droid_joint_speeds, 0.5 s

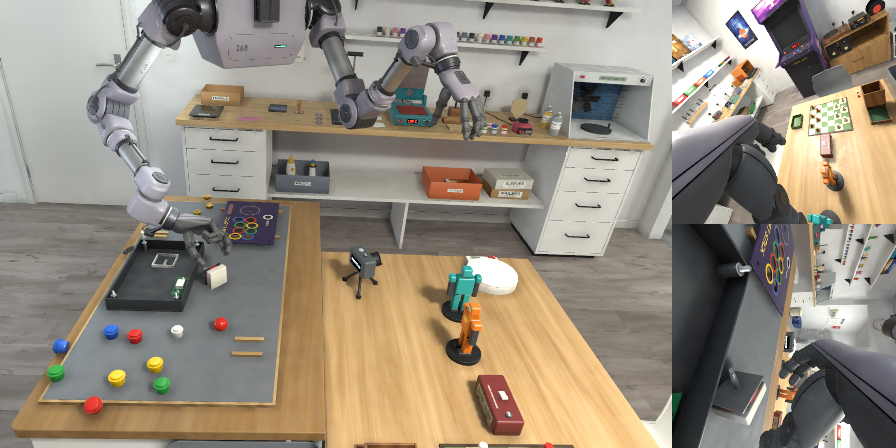R joints -31 30 104 92 -47 -152, 287 -266 980, 74 18 -64, -24 97 0, 66, tips 15 6 124, 24 87 125, 5 87 125, -11 40 66, -27 37 59. L joints 40 -3 105 -3 -108 -1, 589 255 1362, 0 0 -100, -100 0 0, 96, tips 15 12 123, 26 -105 124, 5 -106 125, -16 -106 122, -40 -102 103. Torso joints 747. Base. Camera 1358 -702 1723, -68 55 -48, 59 80 7

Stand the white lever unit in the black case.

[0.14, -0.11, -0.36, 0.11, -0.11, -0.31, 0.31, 0.000, 0.000, 0.000, 0.000, 0.000, 0.000, 0.000, 0.000, 0.000, 0.000, 0.000, 0.000, 0.000, 0.000, 0.000, 0.00, 0.00, 0.00, 0.00, 0.00, 0.00, 0.00, 0.000, 0.000, 0.000, 0.000, 0.000, 0.000, 0.000, 0.000, 0.000, 0.000, 0.000, 0.000, 0.000, 0.000, 0.000, 0.000, 0.000, 0.000, 0.000]
